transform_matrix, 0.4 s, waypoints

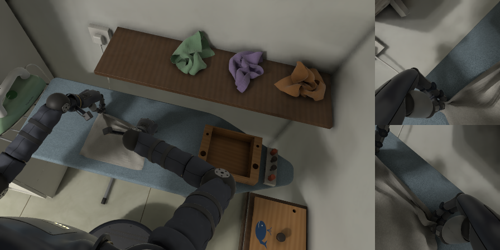R 527 -44 894, 0 0 -100, 100 0 0, 0, tips 16 44 123, 24 58 125, 7 52 124, -9 40 60, -21 40 54. L 592 163 906, 7 -8 -99, -95 30 -9, 0, tips 14 -40 125, 24 -49 125, 5 -49 126, -10 -43 56, -22 -42 51. Base. Camera 120 -253 1833, 47 5 -88, 22 -97 7
right matrix: -0.003 1.000 0.003 0.527 1.000 0.003 0.001 -0.044 0.001 0.003 -1.000 0.894; gripper: 0.000; thumb: 0.016 0.044 0.123; index: 0.024 0.058 0.125; middle: 0.007 0.052 0.124; ring: -0.009 0.040 0.060; little: -0.021 0.040 0.054
left matrix: -0.308 -0.949 0.066 0.592 -0.950 0.302 -0.081 0.163 0.057 -0.087 -0.995 0.906; gripper: 0.000; thumb: 0.014 -0.040 0.125; index: 0.024 -0.049 0.125; middle: 0.005 -0.049 0.126; ring: -0.010 -0.043 0.056; little: -0.022 -0.042 0.051
base: 0.000 0.000 0.000

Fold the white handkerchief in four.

right matrix: -0.002 1.000 0.003 0.535 1.000 0.002 0.001 -0.044 0.001 0.003 -1.000 0.892; gripper: 0.071; thumb: 0.015 0.002 0.123; index: 0.023 0.092 0.125; middle: 0.006 0.091 0.124; ring: -0.010 0.040 0.065; little: -0.021 0.039 0.060
left matrix: -0.308 -0.949 0.065 0.593 -0.950 0.303 -0.081 0.163 0.058 -0.087 -0.995 0.906; thumb: 0.019 -0.073 0.110; index: 0.019 -0.035 0.118; middle: 0.005 -0.035 0.117; little: -0.021 -0.041 0.052
